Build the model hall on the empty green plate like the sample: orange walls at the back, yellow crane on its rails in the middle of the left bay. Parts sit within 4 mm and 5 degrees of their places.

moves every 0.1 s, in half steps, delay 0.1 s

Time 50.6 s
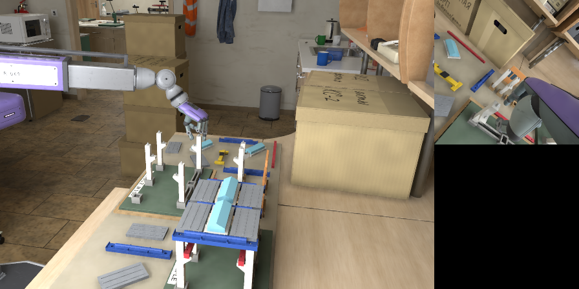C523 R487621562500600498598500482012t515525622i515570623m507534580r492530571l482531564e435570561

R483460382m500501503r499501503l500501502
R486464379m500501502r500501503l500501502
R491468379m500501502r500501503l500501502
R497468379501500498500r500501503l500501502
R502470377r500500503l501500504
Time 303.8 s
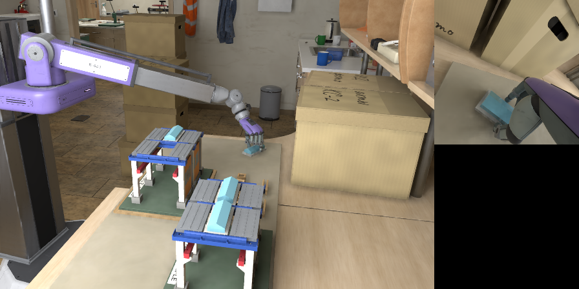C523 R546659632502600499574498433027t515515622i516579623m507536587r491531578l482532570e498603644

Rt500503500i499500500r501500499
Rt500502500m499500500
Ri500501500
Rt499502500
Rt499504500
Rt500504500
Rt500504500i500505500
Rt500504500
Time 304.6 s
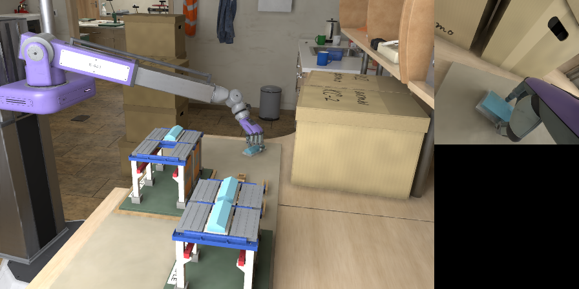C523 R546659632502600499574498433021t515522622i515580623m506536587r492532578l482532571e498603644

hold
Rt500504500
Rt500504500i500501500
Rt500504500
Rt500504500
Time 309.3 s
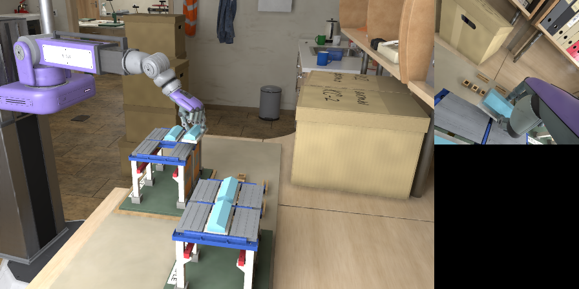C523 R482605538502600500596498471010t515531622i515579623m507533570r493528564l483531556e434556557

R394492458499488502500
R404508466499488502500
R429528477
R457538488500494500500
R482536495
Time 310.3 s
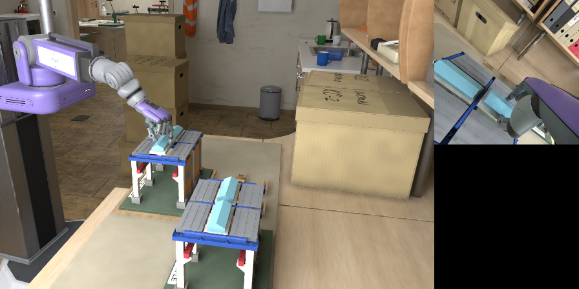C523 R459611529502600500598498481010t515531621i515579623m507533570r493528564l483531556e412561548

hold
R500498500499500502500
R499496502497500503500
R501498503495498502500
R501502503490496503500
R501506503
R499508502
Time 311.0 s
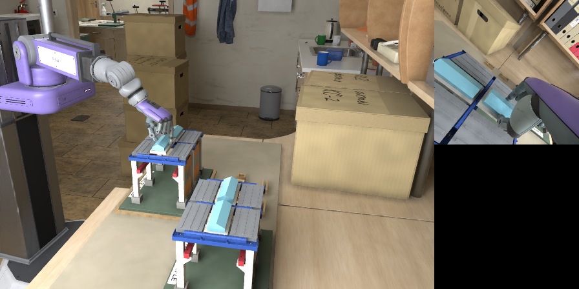C523 R460612529500600496598499482010t515531621i515579623m507533570r493528564l483531556e413560549

R497510501
R498512499
R498510499
hold
hold
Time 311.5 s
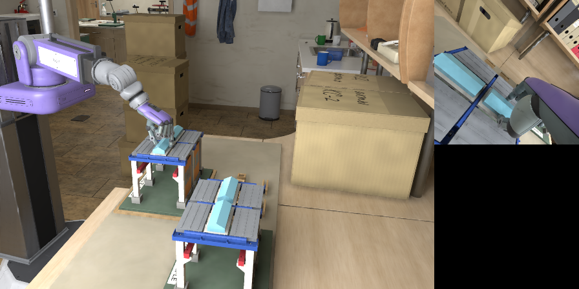C523 R460614529499600495598500482010t515531621i515579623m507533570r493528564l483531556e413563550

hold
Rt501509498i501492500r500500499
Rt500501500i500499500r500500499l500500501
Rt500499500i500501500r499500500l500500499
Rr499500500l501500500
Rt500499500r500500499l501500500
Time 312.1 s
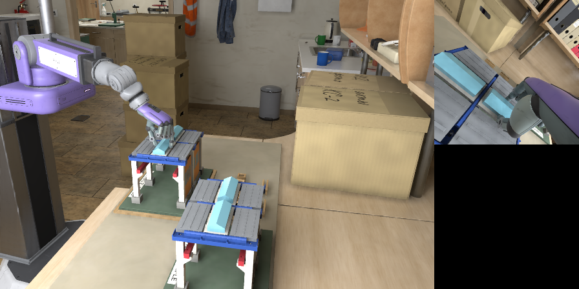C523 R460615529499600495598500482012t515529622i515581623m507533570r492528564l483530556e413563550

Ri500501500r501500500l500500501
Rt500496500i500504500
Rt500488500i500508499m500501507r500500503l500500502
Rt500483500i500508499m500502509r499501509l500500508
Ri500505499m500502509l500500506
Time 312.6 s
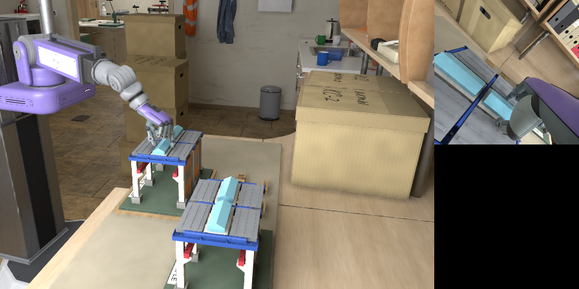C523 R460614529499600495598500482023t515522622i515586623m507533573r493528566l483530557e413563550

Rt500491500i500501500m500502508l499501509
Ri500498500m500502507r499502506l500502507
Rt500499500m500501506l500502507
Ri500497501l500501502
R499492502r500501501l500501502
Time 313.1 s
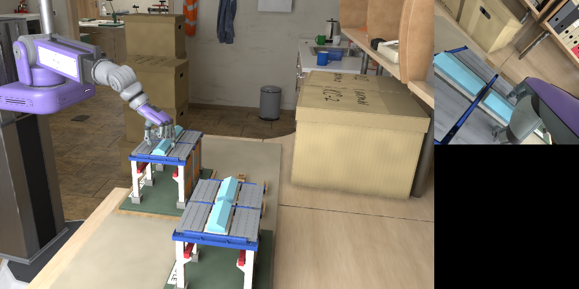C523 R460614529499600495598500482036t515511622i515587622m507536585r491531577l482532569e413563550

R497476503i500497501m500501501
R493454506
R486428510l500500501
R481414516l500500501
R476408519
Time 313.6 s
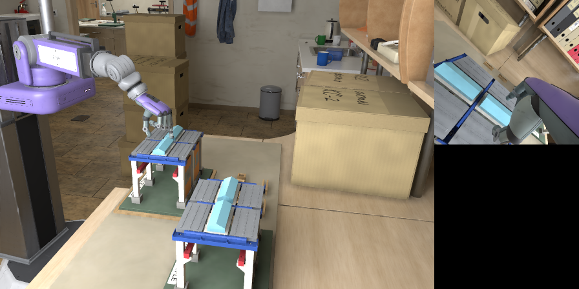C523 R458605531499600495598500482034t515511622i515584623m507537587r492532578l482532570e412557551

R478416517
R482434514
R488454510
R491472507
R494482504
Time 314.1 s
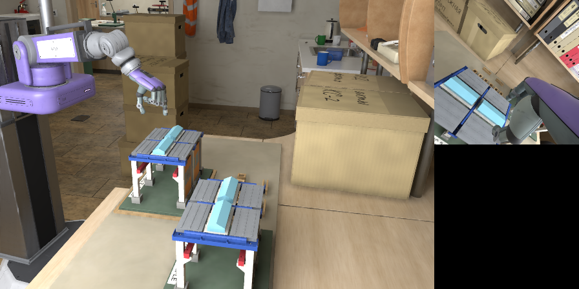C523 R454588534499600495598500482034t515511622i515584623m507537587r492532578l482532570e408543554

hold
hold
hold
hold
hold
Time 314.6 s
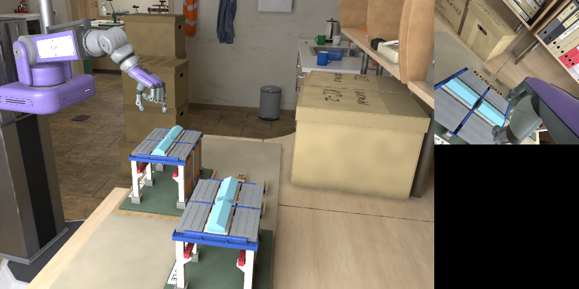C523 R454587535499600495598500482034t515511622i515584623m507537587r492532578l482532570e407541555

hold
hold
hold
hold
hold
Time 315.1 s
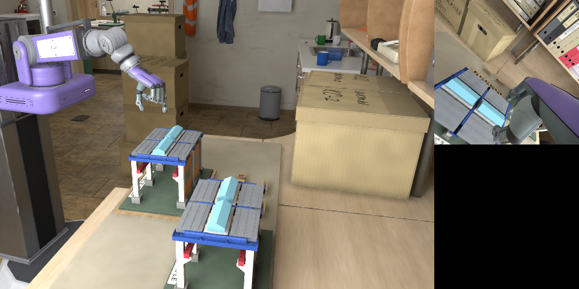C523 R454587535499600495598500482034t515511622i515584623m507537587r492532578l482532570e407541555

done
